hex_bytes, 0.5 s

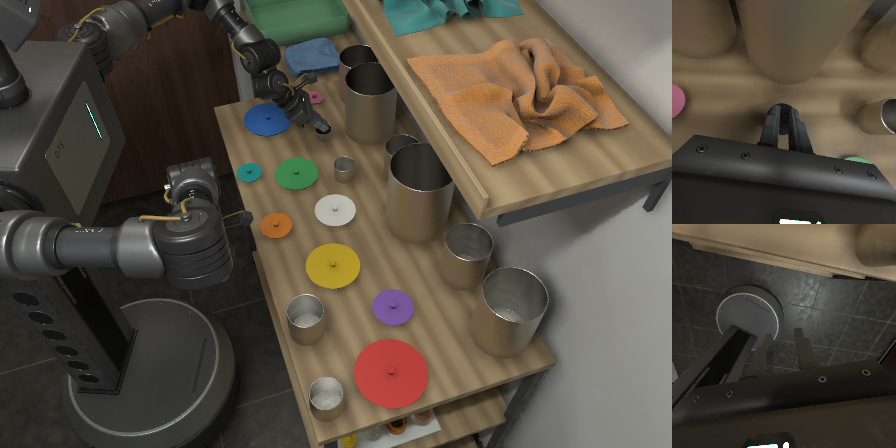R -270 1085 740, 0 100 0, 66 0 -75, 29. L -52 1160 1293, 64 76 10, 15 0 -99, 13. Camera 1207, -1 78 62, 100 1 0

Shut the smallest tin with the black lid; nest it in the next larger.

7FF802800800800801BD69A19B068778E85E88DFFF
